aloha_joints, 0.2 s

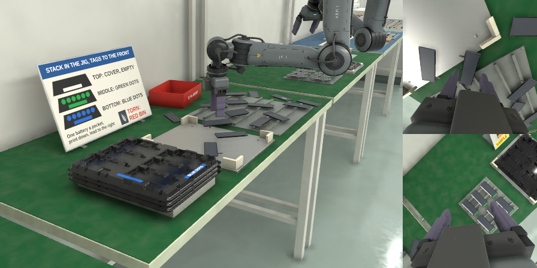R joints -2 0 28 124 2 -94 -2, 427 -459 228, 41 -23 -88, -46 -89 2, 94. L joints -10 -4 21 108 17 -97 16, 336 376 50, 1 -4 -100, 80 -59 3, 50. Torso joints 550. Base. Camera -451 1488 481, 57 -74 -36, -79 -61 1
[-0.180, -0.077, 0.369, 1.886, 0.289, -1.700, 0.271, 0.53, -0.037, 0.003, 0.482, 2.164, 0.028, -1.639, -0.027, 1.00, 0.550, 0.000, 0.000, 0.000]

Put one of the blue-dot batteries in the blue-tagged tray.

[-0.169, -0.113, 0.411, 1.835, 0.265, -1.641, 0.202, 0.53, -0.036, 0.003, 0.482, 2.164, 0.028, -1.639, -0.027, 1.00, 0.550, 0.000, 0.000, 0.000]
